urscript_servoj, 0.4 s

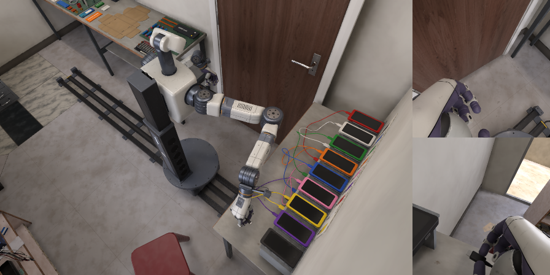R joints 82 60 95 101 -78 -50 18, -182 -739 921, 0 -35 -94, -100 -7 3, 2, tips 18 34 106, 19 57 108, 6 45 65, -10 42 58, -21 41 52. L joints 15 27 -27 126 52 -96 54, 365 63 783, -51 -44 -74, -86 21 46, 14, tips 17 -26 106, 17 -67 108, 7 -43 74, -10 -40 66, -21 -39 60. Torso joints 604. Base. Camera -444 -924 2104, 31 45 -84, 72 -69 -10
servoj([1.4342, 1.0512, 1.6599, 1.7703, -1.3552, -0.8719, 0.3134]) # right
rq_move(250) # right
set_thumb([0.018, 0.034, 0.106]) # right
set_index([0.019, 0.057, 0.108]) # right
set_middle([0.006, 0.045, 0.065]) # right
set_ring([-0.010, 0.042, 0.058]) # right
set_little([-0.021, 0.041, 0.052]) # right
servoj([0.2565, 0.4720, -0.4706, 2.2026, 0.9060, -1.6815, 0.9473]) # left
rq_move(218) # left
set_thumb([0.017, -0.026, 0.106]) # left
set_index([0.017, -0.067, 0.108]) # left
set_middle([0.007, -0.043, 0.074]) # left
set_ring([-0.010, -0.040, 0.066]) # left
set_little([-0.021, -0.039, 0.060]) # left
set_torso([0.604])
set_base([0.000, 0.000, 0.0000])

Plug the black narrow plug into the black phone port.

servoj([1.4412, 1.1103, 1.6609, 1.6596, -1.2915, -0.8762, 0.2115]) # right
rq_move(255) # right
set_thumb([0.019, 0.039, 0.104]) # right
set_index([0.020, 0.051, 0.105]) # right
set_middle([0.006, 0.045, 0.063]) # right
set_ring([-0.011, 0.042, 0.058]) # right
set_little([-0.021, 0.042, 0.051]) # right
servoj([0.2568, 0.4721, -0.4704, 2.2014, 0.9065, -1.6813, 0.9464]) # left
rq_move(216) # left
set_thumb([0.017, -0.026, 0.107]) # left
set_middle([0.007, -0.043, 0.075]) # left
set_little([-0.021, -0.039, 0.059]) # left
set_base([0.000, 0.000, 0.0002])
